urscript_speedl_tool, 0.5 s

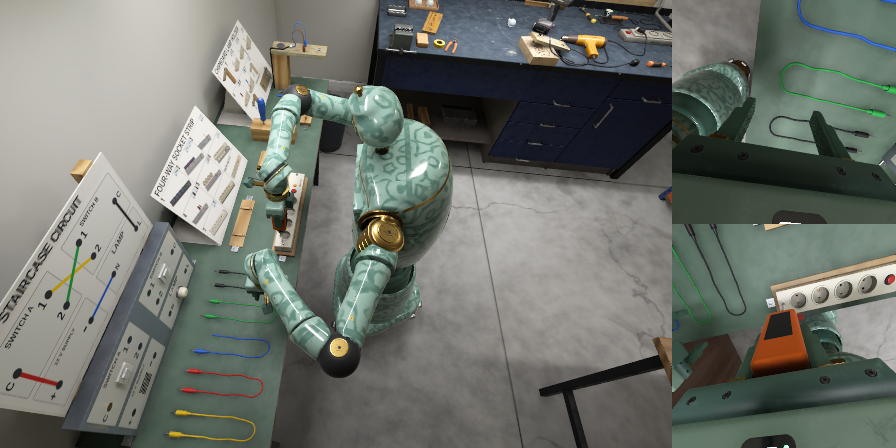R -124 874 604, -1 100 2, 8 -2 100, 42. L -142 994 392, 0 100 0, -100 0 7, 72. Base. Camera 1085, 5 83 56, 100 -6 0

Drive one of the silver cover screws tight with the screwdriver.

speedl(in_tool([0.000, 0.000, 0.000, 0.00, 0.00, 0.00]), a=5) # right
rq_move(180) # right
speedl(in_tool([0.000, 0.000, 0.000, 0.00, 0.00, 0.00]), a=5) # left
rq_move(89) # left
set_base([0.000, 0.000, 0.000])
